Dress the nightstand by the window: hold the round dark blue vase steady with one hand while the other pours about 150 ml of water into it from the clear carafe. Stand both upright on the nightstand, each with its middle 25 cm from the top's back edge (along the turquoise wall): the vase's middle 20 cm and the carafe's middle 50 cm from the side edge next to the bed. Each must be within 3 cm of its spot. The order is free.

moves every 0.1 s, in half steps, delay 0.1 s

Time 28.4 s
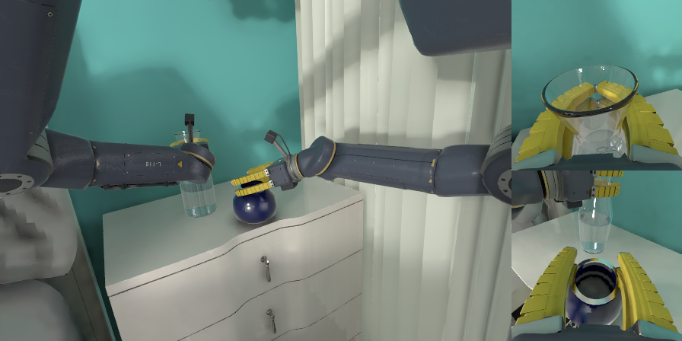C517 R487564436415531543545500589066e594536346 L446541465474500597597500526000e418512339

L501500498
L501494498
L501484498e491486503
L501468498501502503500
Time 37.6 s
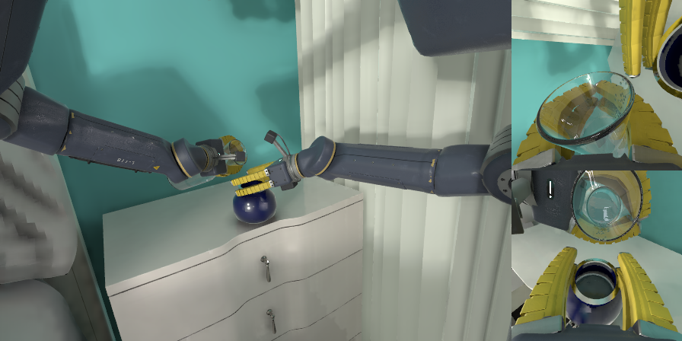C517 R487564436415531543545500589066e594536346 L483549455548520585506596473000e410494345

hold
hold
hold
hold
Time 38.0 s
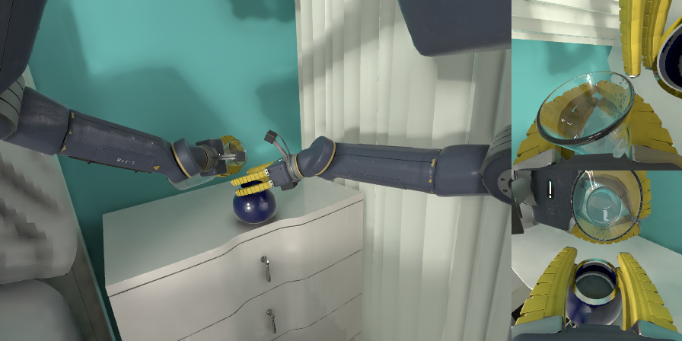C517 R487564436415531543545500589066e594536346 L483549455548520585506596473000e410494345

hold
hold
hold
hold
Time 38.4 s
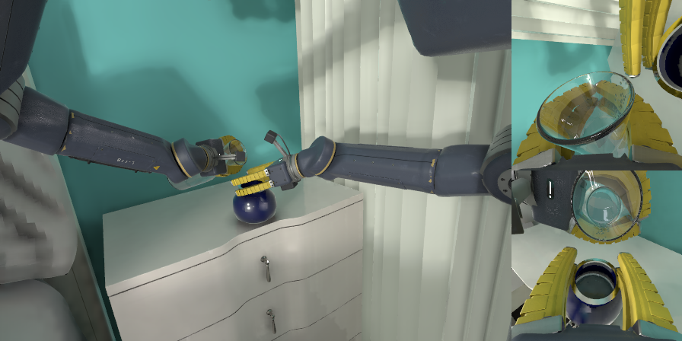C517 R487564436415531543545500589066e594536346 L483549455548520585506596473000e410494345

L497494501503502514500
L497492501505502518500
L497494501505500518500
L498498499505500518500
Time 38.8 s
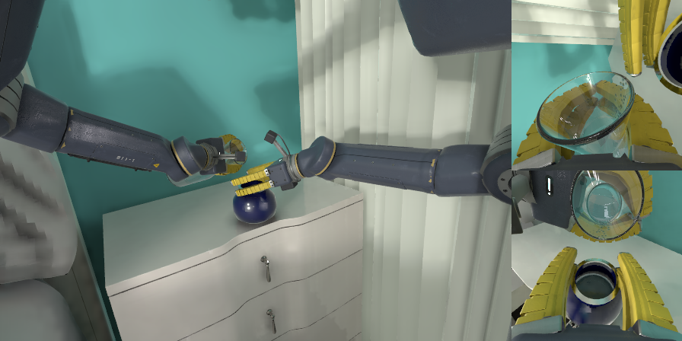C517 R487564436415531543545500589066e594536346 L483548455548521585502597475000e410494345

L497498501507500519500
L497498501507500519500
L497496501505500518500
L497494501505502518500
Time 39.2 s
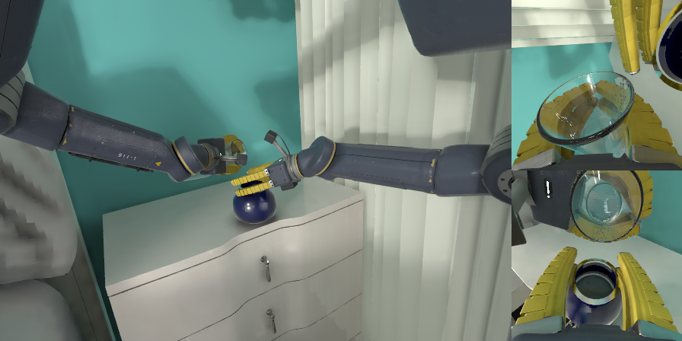C517 R487564436415531543545500589066e594536346 L484548455546521586495598479000e410493346

L497494501504502515500
L496496502504500512500
L496496502502500511500
L496496499501500513500
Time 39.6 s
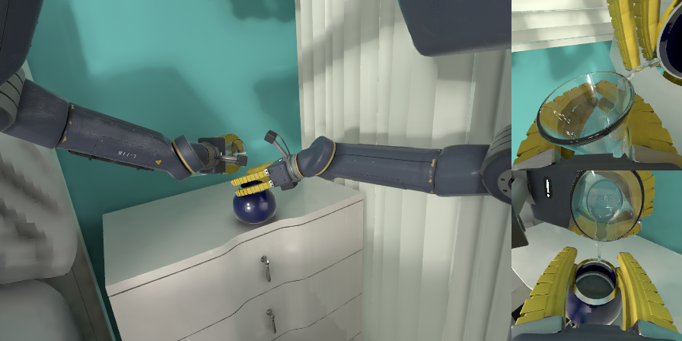C517 R487564436415531543545500589066e594536346 L483548455546521587491598481000e409492346

L497496501503500514500
hold
L497500501500500507500
L497500498498500503500
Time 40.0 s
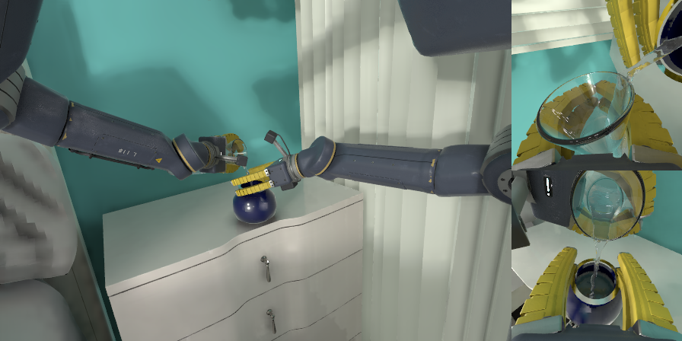C517 R487564436415531543545500589066e594536346 L483547455545521587488598482000e409491347

L498502499497500501500
L500504500497500498500
L500502500495500497500
L497500501495500497500
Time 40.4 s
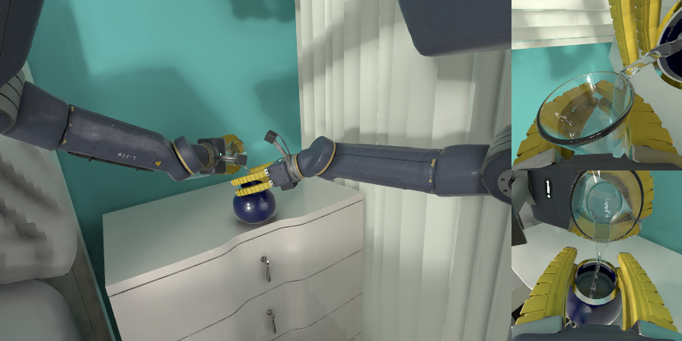C517 R487564436415531543545500589066e594536346 L484548455547521586496598479000e410492346

hold
L496498499500500507500
hold
hold
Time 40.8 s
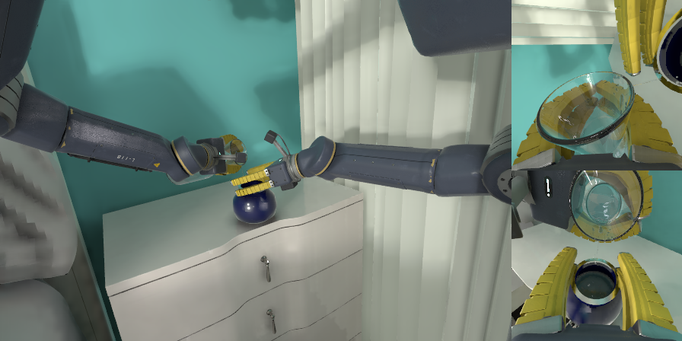C517 R487564436415531543545500589066e594536346 L483548455548521585500597476000e409493345

hold
hold
hold
hold
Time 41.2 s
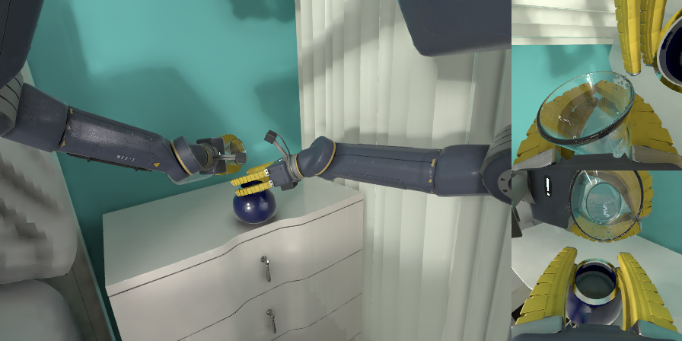C517 R487564436415531543545500589066e594536346 L483548455548521585500597476000e409493345

hold
hold
hold
hold
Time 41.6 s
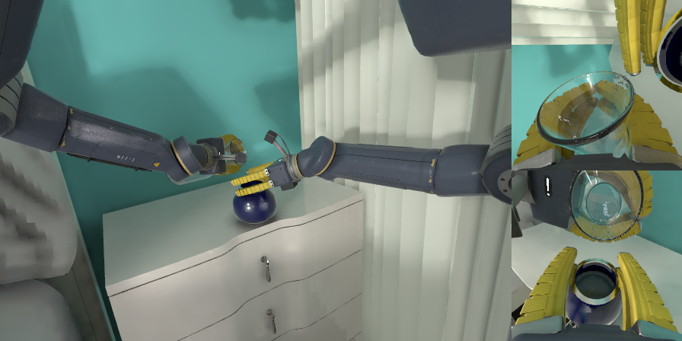C517 R487564436415531543545500589066e594536346 L483548455548521585500597476000e409493345

hold
hold
hold
hold
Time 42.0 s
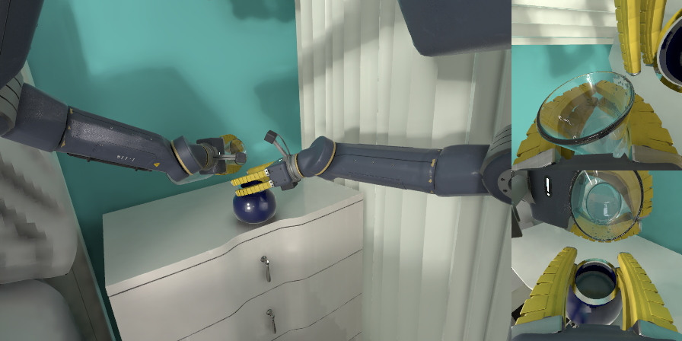C517 R487564436415531543545500589066e594536346 L483548455548521585500597476000e409493345

hold
hold
hold
hold
